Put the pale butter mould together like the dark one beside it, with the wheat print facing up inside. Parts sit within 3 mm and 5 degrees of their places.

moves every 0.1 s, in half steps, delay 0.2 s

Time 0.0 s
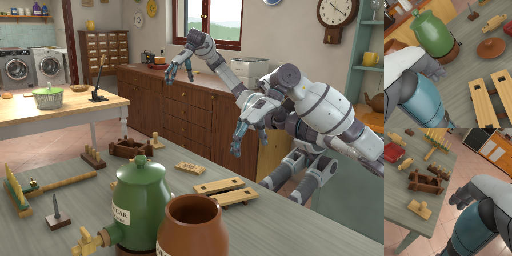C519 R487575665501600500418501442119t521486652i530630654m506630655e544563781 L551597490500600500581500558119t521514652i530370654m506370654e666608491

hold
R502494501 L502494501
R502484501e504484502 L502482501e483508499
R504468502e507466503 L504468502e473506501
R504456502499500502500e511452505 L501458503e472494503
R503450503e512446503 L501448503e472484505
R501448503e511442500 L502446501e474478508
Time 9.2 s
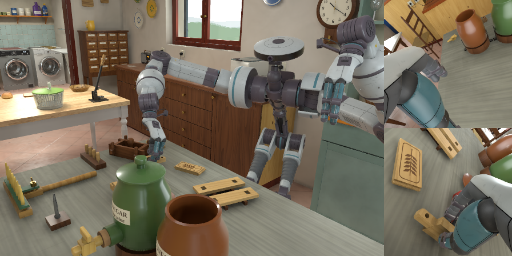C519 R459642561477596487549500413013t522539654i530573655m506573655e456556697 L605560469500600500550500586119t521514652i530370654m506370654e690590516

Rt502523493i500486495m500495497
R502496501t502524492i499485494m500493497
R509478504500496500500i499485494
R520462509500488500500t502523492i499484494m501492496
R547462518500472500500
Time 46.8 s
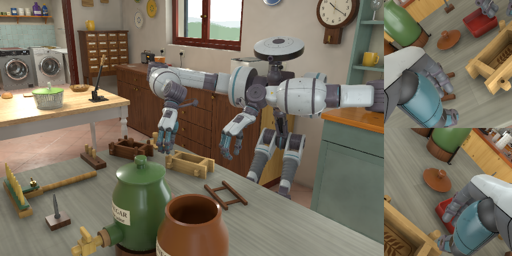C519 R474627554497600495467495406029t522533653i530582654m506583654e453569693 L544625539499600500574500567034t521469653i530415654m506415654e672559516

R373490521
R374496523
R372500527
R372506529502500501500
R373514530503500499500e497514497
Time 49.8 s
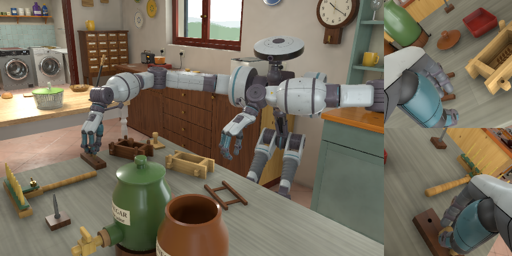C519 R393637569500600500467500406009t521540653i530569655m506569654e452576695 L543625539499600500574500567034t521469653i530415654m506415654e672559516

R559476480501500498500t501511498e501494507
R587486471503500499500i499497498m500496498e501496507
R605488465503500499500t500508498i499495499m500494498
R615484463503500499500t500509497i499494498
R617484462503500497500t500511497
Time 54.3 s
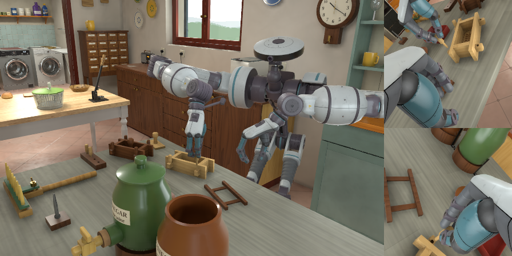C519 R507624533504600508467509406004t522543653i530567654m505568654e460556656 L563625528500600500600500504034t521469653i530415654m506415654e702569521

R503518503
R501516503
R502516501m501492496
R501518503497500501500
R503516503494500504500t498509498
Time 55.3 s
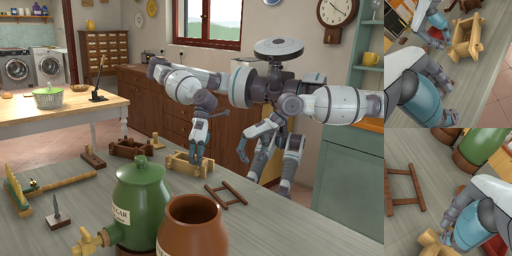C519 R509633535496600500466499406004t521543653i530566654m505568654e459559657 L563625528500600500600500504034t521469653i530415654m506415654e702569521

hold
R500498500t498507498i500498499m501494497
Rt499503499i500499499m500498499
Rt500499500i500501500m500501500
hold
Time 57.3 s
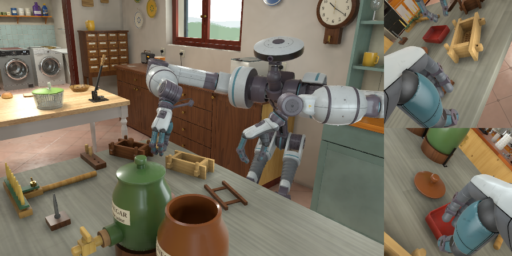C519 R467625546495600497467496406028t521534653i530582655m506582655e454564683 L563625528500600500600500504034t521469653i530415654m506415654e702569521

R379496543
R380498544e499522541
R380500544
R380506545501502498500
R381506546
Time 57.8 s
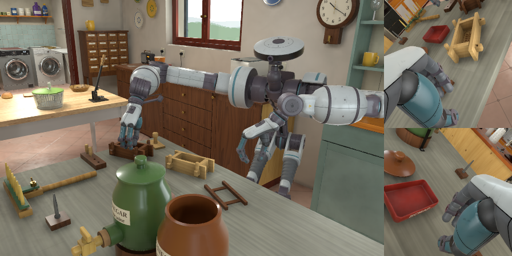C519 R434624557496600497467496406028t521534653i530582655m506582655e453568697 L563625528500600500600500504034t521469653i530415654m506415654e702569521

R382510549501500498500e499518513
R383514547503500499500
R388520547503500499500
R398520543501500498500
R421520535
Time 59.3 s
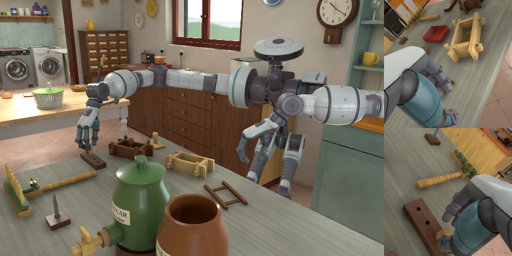C519 R386635577500600500466500406024t521536653i530580655m506580655e453575698 L563625528500600500600500504034t521469653i530415654m506415654e702569521

R500504500t500504500i500494500m500495500
Rt500504500i500494500m500495500
Rt500504500i500494500m500495500
Rt500504500i500494500m500495500
Rt500504500i500494500m500495500
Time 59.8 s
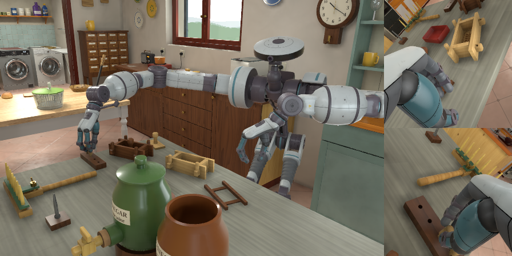C519 R386637577500600500466500406009t521542653i530570655m506572655e453575698 L563625528500600500600500504034t521469653i530415654m506415654e702569521

Rt500502499i500497499m500499499
Rt501507497i499496497m500499498
R500498500t501512496i499494497m500497498
R500480500e499502502
R504460500t500506499i500497499m501497499
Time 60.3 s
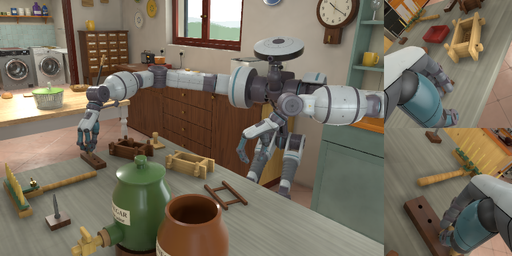C519 R386637577500600500466500406005t522544653i530566654m505571654e453575698 L563625528500600500600500504034t521469653i530415654m506415654e702569521

R519448495m501496498
R540442489
R564436484500498500500t500507498i500497499m500495498
R583430484
R600434487500500500500t500509498i500496499m500494498
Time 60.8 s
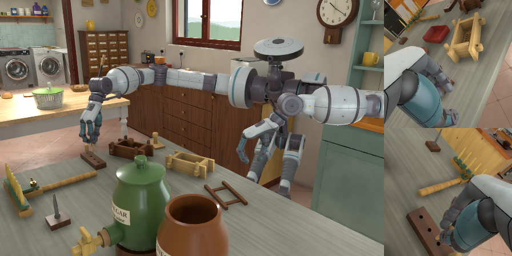C519 R392625575500600499466499406004t522544653i530565654m506571655e453573699 L563625528500600500600500504034t521469653i530415654m506415654e702569521

R608446493500500500500t500510497i499495498m501494498e507492534
R614460500497500501500e505504537
R617472503t500510497i499494498m501493497
R619484507
R622496510498498499500
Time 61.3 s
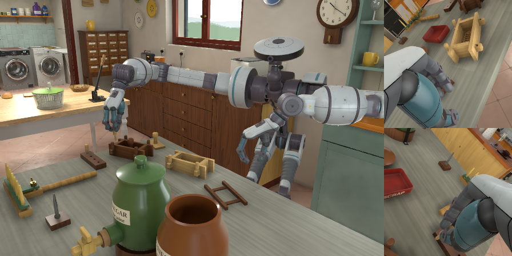C519 R421610573498600498466497406002t522545653i530565654m506571655e455570708 L563625528500600500600500504034t521469653i530415654m506415654e702569521

R623504513
R622512516498500499500
R620520516498500499500
R620524516496498498500e502516514
R619530513496498500500
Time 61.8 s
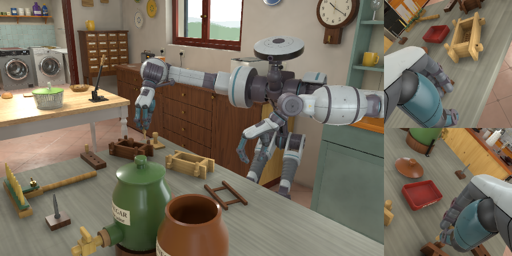C519 R453610576497600496466495406002t521545653i530564654m506571655e457571717 L563625528500600500600500504034t521469653i530415654m506415654e702569521

R615536511497500501500
R611538505497500501500t500511497i500496499m501492497
R600540500497500501500
R579532495497500501500
R553524495
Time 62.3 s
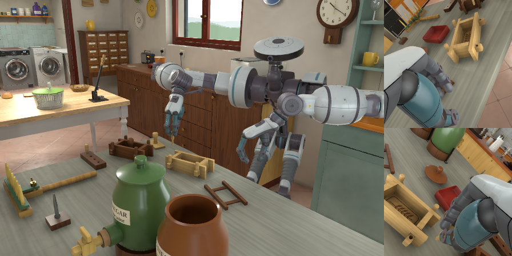C519 R487620579495600492467491406002t521545653i530564654m506571655e456572716 L563625528500600500600500504034t521469653i530415654m506415654e702569521

R526514496498498499500
hold
R500500500
hold
R500502500
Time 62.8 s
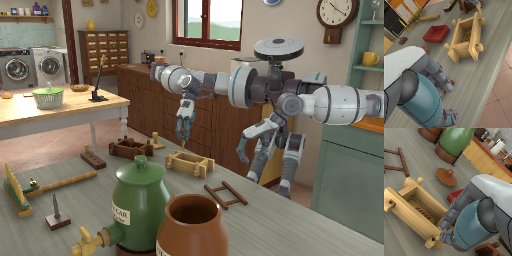C519 R494624578494599491467489406002t521545653i530564654m506571655e456571713 L563625528500600500600500504034t521469653i530415654m506415654e702569521

R500512496499500502500
R501522494496500505500
R500522496496500505500
R501520498e498516495
R501516498499500502500e498514495
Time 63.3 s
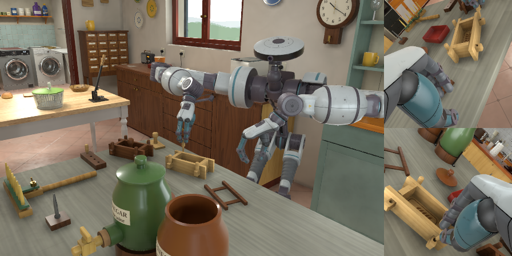C519 R494627577492599489468487406002t521545653i530564654m506571655e455571712 L563625528500600500600500504034t521469653i530415654m506415654e702569521

R501516498e498502499
R499516497e499502497
R499516497501500498500
R497518497506500496500
R496514494509500495500
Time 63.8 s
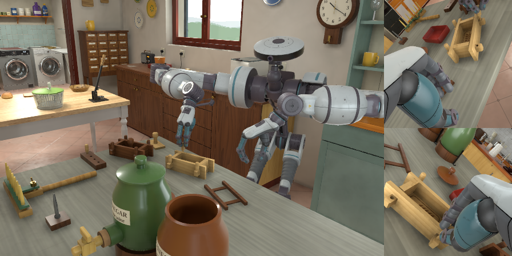C519 R494631576492599488468486406002t521545653i530564654m506571655e455573711 L563625528500600500600500504034t521469653i530415654m506415654e702569521

R497514492511500494500
R496514494511500494500
R497508497506500496500
hold
hold
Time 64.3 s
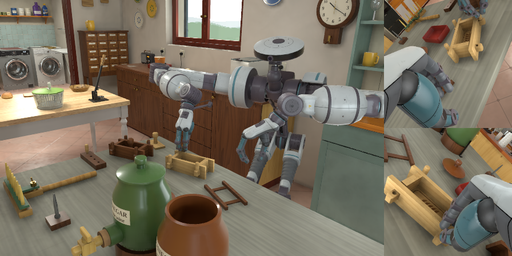C519 R494635575496600497467496406002t521545653i530564654m506571655e454572707 L563625528500600500600500504034t521469653i530415654m506415654e702569521

hold
Rt500508497i500498499m500493497
Rt500503499i500499500m500498499
R500498500t500499500i500501500m500501500
hold
Rt500499500i500501500m500501500
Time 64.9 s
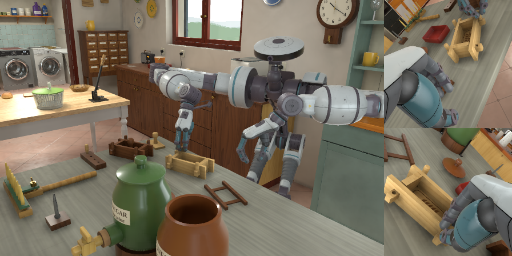C519 R494635575497600497467496406003t522544653i530565655m505572655e454572707 L563625528500600500600500504034t521469653i530415654m506415654e702569521

Rt500499500i500502500
Rt500497500i500504500m500503500
R500496500t500493500i500511500m501506499
R494476499t500491500i500515500m501509499
R480456500t500492500i500513500m500507499
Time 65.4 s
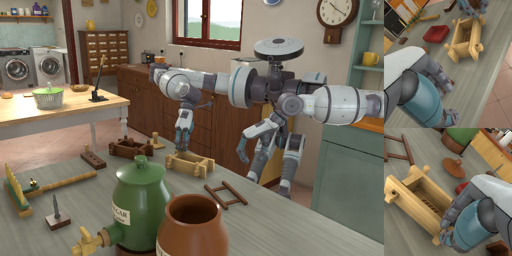C519 R494635575497600497467496406008t521542653i530567654m505574656e454572707 L563625528500600500600500504034t521469653i530415654m506415654e702569521

R444454499t500496500i500507500
R407466498t500499500
R383474499500498500500e506514536
R374478499500496500500t500501500e505518528
R373478501500494500500
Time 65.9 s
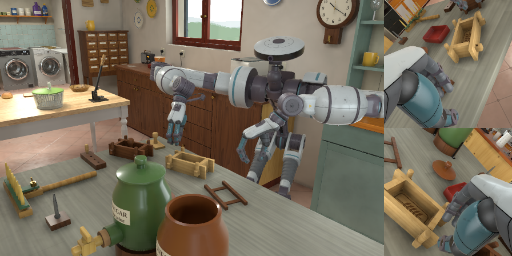C519 R482626575496600497467496406029t521533653i530582654m506583654e455571711 L563625528500600500600500504034t521469653i530415654m506415654e702569521

R373476501500494500500m500499500
R372478503500494500500
R371480505499492502500
R370488508499490502500e498504495
R371494509502490501500e495506482
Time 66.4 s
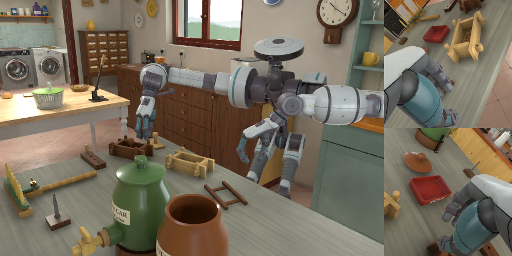C519 R448620575498600497472497404028t521534653i530582654m506582654e456573716 L563625528500600500600500504034t521469653i530415654m506415654e702569521

R373502512502488501500
R372508514502486501500
R372520518502484501500
R377530520502484501500
R386540522502484501500
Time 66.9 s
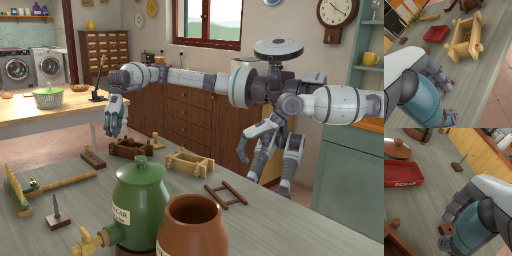C519 R413619578499600498483498401028t521534653i530582654m506582654e455573711 L563625528500600500600500504034t521469653i530415654m506415654e702569521

R396544522502484501500
R420540517502486501500
R446530513502490501500
R473516508
hold
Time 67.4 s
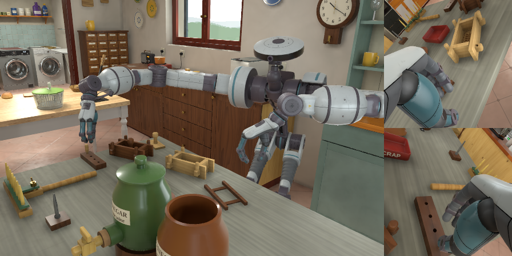C519 R384629584501600499498499400028t521534653i530582654m506582654e453574696 L563625528500600500600500504034t521469653i530415654m506415654e702569521

hold
hold
R498514499502498501500
R496528500t500502500i500499500m500499500
R498532499t500505500i500496500m500495500e499518497
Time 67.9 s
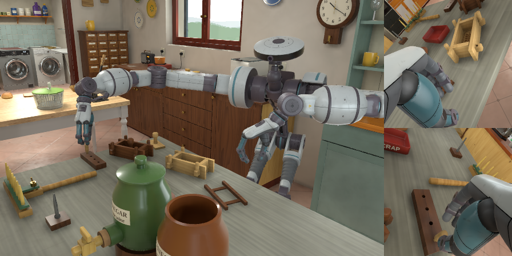C519 R380631585500600499500499400028t521534653i530582654m506582654e452575693 L563625528500600500600500504034t521469653i530415654m506415654e702569521

R500526500t500505500
R500516500t500505500i500496500m500495500
R500504500t500504500i500496500m500495500
Rt500504500i500496500m500495500
Rt500504500i500495500m500495500
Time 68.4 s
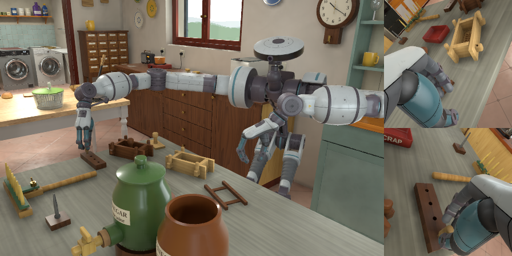C519 R380637585500600500501500400017t521540653i530578654m506576654e452578692 L563625528500600500600500504034t521469653i530415654m506415654e702569521

Rt500504500i500495500m500495500
Rt500505500i500495500m500495500
Rt500501500i500499500m500499500
Rt500505498i500498499m500499499
R500498500t501509497i499495498m500498498
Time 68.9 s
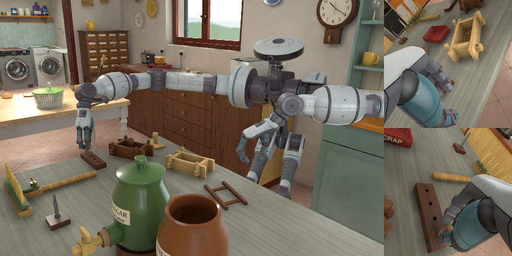C519 R380637585500600500501500400007t522543654i530572655m506570655e452578692 L563625528500600500600500504034t521469653i530415654m506415654e702569521

R500478500t501512496i499493497m500496498
R505458498t501509497i499494498m500497498
R525446487t500507498i500496499m501498499
R550448476
R575444468i500495498
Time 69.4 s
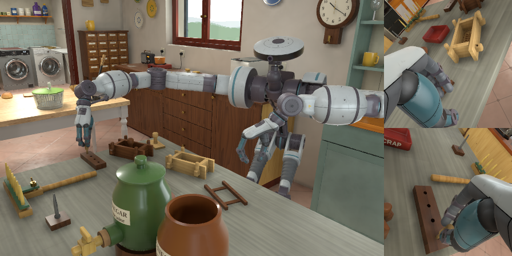C519 R380633585500600500501500400005t522545653i530572654m505570654e452576693 L563625528500600500600500504034t521469653i530415654m506415654e702569521

R596444461m500497499
R608448458498502499500t501508498i500494498
R614456458t501510497e504492526
R619466463498500499500
R620476465t501511497i499493498m500496498
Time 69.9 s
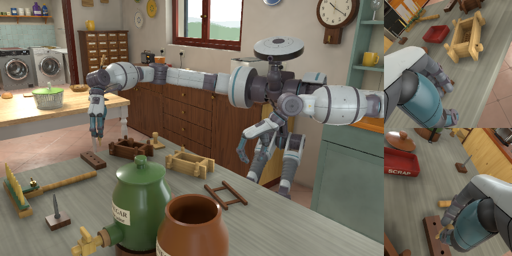C519 R401618575499600500501500400005t521545653i530572654m506570654e453570699 L563625528500600500600500504034t521469653i530415654m506415654e702569521

R621482468
R625484470498498499500t501510497
R627490470
R627496475498500499500e501496498
R626500477496500498500
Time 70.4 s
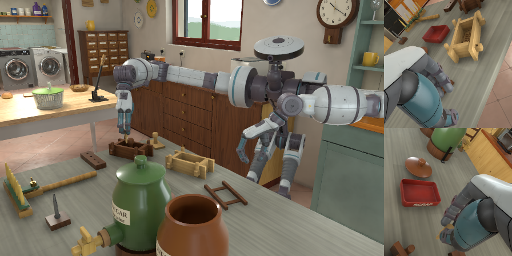C519 R434611566498600499501499400005t521546653i530572655m505570654e454567703 L563625528500600500600500504034t521469653i530415654m506415654e702569521

R625504479
R626506481498500499500
R629510485497500501500e500488476
R628516486
R627520490496498500500
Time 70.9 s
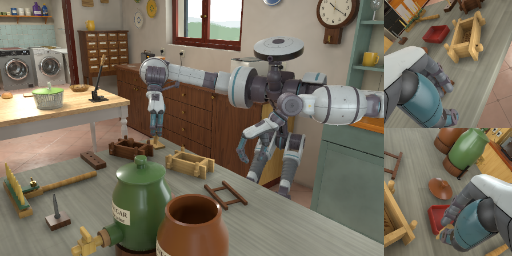C519 R469612560498600497500497400005t521546653i530572655m505570654e455564701 L563625528500600500600500504034t521469653i530415654m506415654e702569521

R627522495496498500500
R626526501496500500500e501488459
R619528507496500500500e501490457
R609532511497500501500e500492456
R584528513497500501500e502494461
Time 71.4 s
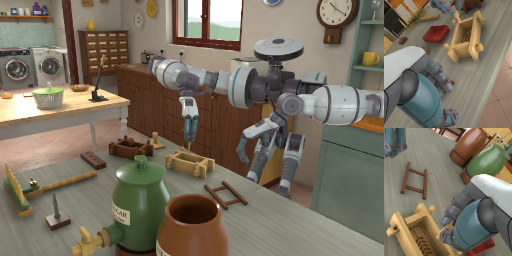C519 R507618558496600493501493400005t521546653i530572655m505570654e455559689 L563625528500600500600500504034t521469653i530415654m506415654e702569521

R559522511e499502473
R530512507498498499500e501500487
Re501500498
Rt500508498m501497499
Rt500506498i500495498
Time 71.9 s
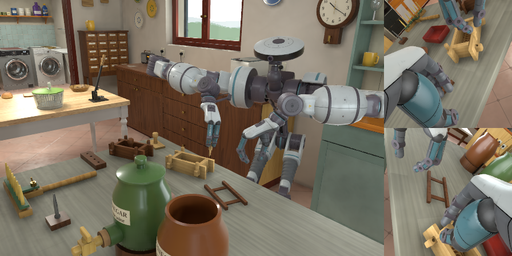C519 R524623560495599491501491400005t521546653i530572655m505570654e455558682 L563625528500600500600500504034t521469653i530415654m506415654e702569521

R500504500
R496514498498500499500t501507498m500497499
R492522499495500498500
R492524499495500498500
R495522498495500498500
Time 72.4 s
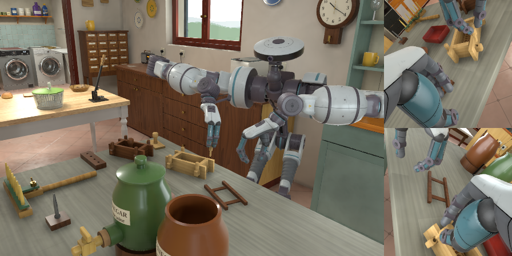C519 R524624560495599490501490400005t521545653i530571654m506570654e455559683 L563625528500600500600500504034t521469653i530415654m506415654e702569521

R499518497
R500516500
R498516499
R499518497503500499500
R498518495506500496500
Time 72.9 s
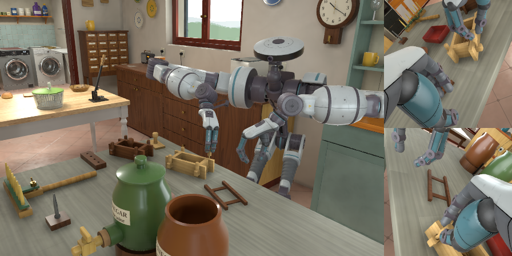C519 R522630560497599487501487401005t521545653i530571654m506570654e454563684 L563625528500600500600500504034t521469653i530415654m506415654e702569521

R497514492510500493500
R497512492511500494500
R498510495511500494500
R497506497
hold
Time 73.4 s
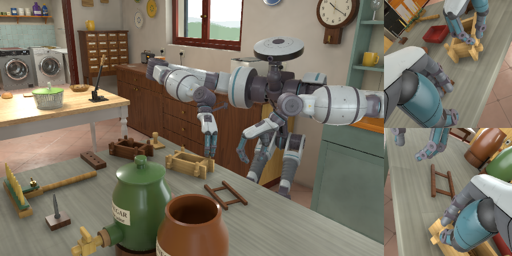C519 R522634559501600493501493400005t521545653i530571654m506570654e454563681 L563625528500600500600500504034t521469653i530415654m506415654e702569521

hold
hold
Rt501506498i500497499m500498499
Rt500502500i500499500m500499500
Rt500499500i500501500m500501500
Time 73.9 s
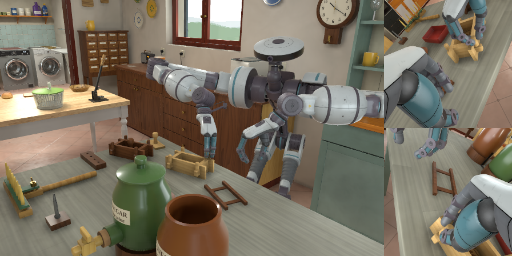C519 R522635558502600496501496400005t521545653i530571654m506570654e454562680 L563625528500600500600500504034t521469653i530415654m506415654e702569521

hold
Rt500499500i500501500m500501500
Rt500499500i500501500m500501500
Rt500497500i500503500m500503500
R499496502t500499500i500501500m500502500
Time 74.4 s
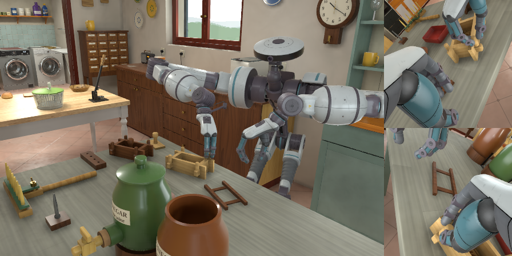C519 R522635558502600496501496400009t521543653i530573654m506571655e454562680 L563625528500600500600500504034t521469653i530415654m506415654e702569521

R495476507t500496500i500504500m500505500e498502514
R487458514500498500500t500494500i500507500m500508500
R466458538500492500500t500491500i500510500m500510500
R444472563502488501500t500489500i500511500m500511500
R428480580503484499500t500489500i500511500m500510500e503538622
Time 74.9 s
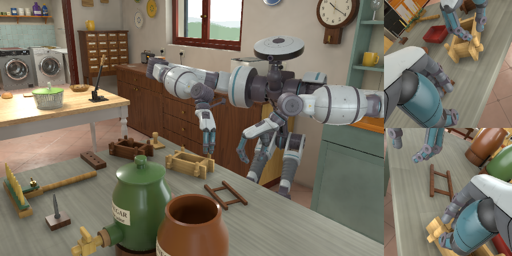C519 R520629561502600496502496400021t521538653i530579654m506579655e454562683 L563625528500600500600500504034t521469653i530415654m506415654e702569521

R420486587503482499500i499506500e509552629
R415490589502482501500e517556625
R416492587502480501500
R416496587504480500500
R414498587504480502500
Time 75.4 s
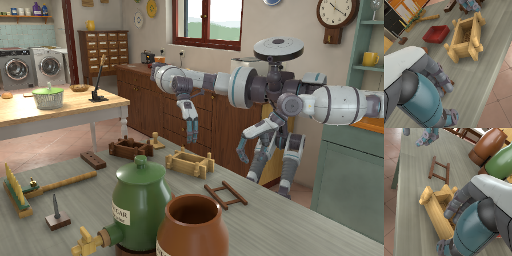C519 R499625583502600497517496402045t521526653i530591654m505590655e456572715 L563625528500600500600500504034t521469653i530415654m506415654e702570521

R412502586504480502500
R412504586504480502500
R412510586504480502500
R412514586504480502500
R416518581504480502500e522522540
